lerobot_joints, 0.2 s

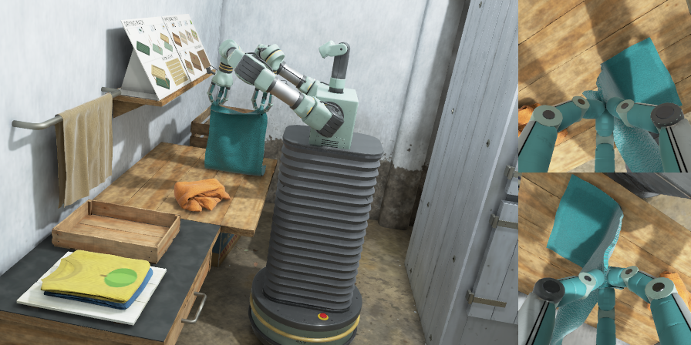R joints 115 4 -76 110 -111 128 154, 330 33 1120, 11 -9 -99, 1 100 -9, 6, tips 0 -9 147, 10 6 147, -9 8 146. L joints 120 18 -98 89 -101 101 -52, 525 32 1119, 18 -10 -98, -1 -100 9, 0, tips 0 11 144, 6 -5 143, -3 -1 141. Torso joints 330. Base. Camera 106 2066 1593, 9 -93 -35, -98 -14 11
{"right_j1.pos": 115.2, "right_j2.pos": 4.1, "right_j3.pos": -76.0, "right_j4.pos": 110.0, "right_j5.pos": -111.4, "right_j6.pos": 128.3, "right_j7.pos": 154.0, "right_grip.pos": 4, "right_thumb_x.pos": 0.0, "right_thumb_y.pos": -9.3, "right_thumb_z.pos": 146.8, "right_index_x.pos": 10.0, "right_index_y.pos": 5.7, "right_index_z.pos": 146.8, "right_middle_x.pos": -9.2, "right_middle_y.pos": 7.6, "right_middle_z.pos": 146.2, "left_j1.pos": 119.6, "left_j2.pos": 18.3, "left_j3.pos": -97.9, "left_j4.pos": 88.7, "left_j5.pos": -101.4, "left_j6.pos": 100.6, "left_j7.pos": -51.9, "left_grip.pos": 0, "left_thumb_x.pos": 0.0, "left_thumb_y.pos": 11.0, "left_thumb_z.pos": 144.4, "left_index_x.pos": 6.4, "left_index_y.pos": -5.0, "left_index_z.pos": 142.8, "left_middle_x.pos": -3.0, "left_middle_y.pos": -1.5, "left_middle_z.pos": 140.9, "t1.pos": 330.2, "forward.pos": 0.0, "left.pos": 0.0, "turn_left.pos": 0.0}

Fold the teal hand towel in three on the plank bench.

{"right_j1.pos": 110.9, "right_j2.pos": -0.1, "right_j3.pos": -77.6, "right_j4.pos": 108.3, "right_j5.pos": -114.1, "right_j6.pos": 125.1, "right_j7.pos": 157.5, "right_grip.pos": 21, "right_thumb_x.pos": 0.0, "right_thumb_y.pos": 17.8, "right_thumb_z.pos": 128.5, "right_index_x.pos": -22.5, "right_index_y.pos": -13.1, "right_index_z.pos": 118.7, "right_middle_x.pos": 22.0, "right_middle_y.pos": -12.2, "right_middle_z.pos": 119.8, "left_j1.pos": 117.4, "left_j2.pos": 22.0, "left_j3.pos": -100.1, "left_j4.pos": 91.9, "left_j5.pos": -102.3, "left_j6.pos": 99.9, "left_j7.pos": -53.1, "left_grip.pos": 11, "left_thumb_x.pos": 0.0, "left_thumb_y.pos": -9.5, "left_thumb_z.pos": 130.5, "left_index_x.pos": -16.7, "left_index_y.pos": 10.1, "left_index_z.pos": 123.4, "left_middle_x.pos": 16.3, "left_middle_y.pos": 9.1, "left_middle_z.pos": 124.4, "t1.pos": 330.2, "forward.pos": -0.1, "left.pos": 0.1, "turn_left.pos": 0.0}
